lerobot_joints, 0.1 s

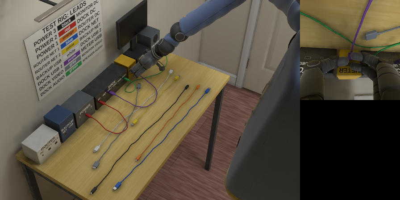R joints 77 54 -122 83 -10 -15 21, 909 -485 50, 61 9 -78, -8 100 6, 3, tips 0 -15 157, 15 11 159, -15 11 159. Torso joints 922. Base. Camera -12 810 1370, 39 -61 -69, -84 -54 0
{"j1.pos": 77.1, "j2.pos": 53.9, "j3.pos": -121.9, "j4.pos": 82.5, "j5.pos": -10.3, "j6.pos": -15.3, "j7.pos": 20.7, "grip.pos": 2, "thumb_x.pos": 0.0, "thumb_y.pos": -14.7, "thumb_z.pos": 156.9, "index_x.pos": 15.2, "index_y.pos": 10.7, "index_z.pos": 158.8, "middle_x.pos": -15.2, "middle_y.pos": 11.4, "middle_z.pos": 158.7, "t1.pos": 922.4, "forward.pos": 0.0, "left.pos": 0.0, "turn_left.pos": 0.0}

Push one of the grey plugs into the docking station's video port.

{"j1.pos": 78.7, "j2.pos": 54.7, "j3.pos": -122.6, "j4.pos": 84.6, "j5.pos": -11.2, "j6.pos": -14.9, "j7.pos": 19.5, "grip.pos": 16, "thumb_x.pos": 0.0, "thumb_y.pos": -24.4, "thumb_z.pos": 159.5, "index_x.pos": 15.2, "index_y.pos": 22.8, "index_z.pos": 160.0, "middle_x.pos": -15.2, "middle_y.pos": 23.0, "middle_z.pos": 160.1, "t1.pos": 921.2, "forward.pos": -0.1, "left.pos": 0.0, "turn_left.pos": 0.0}
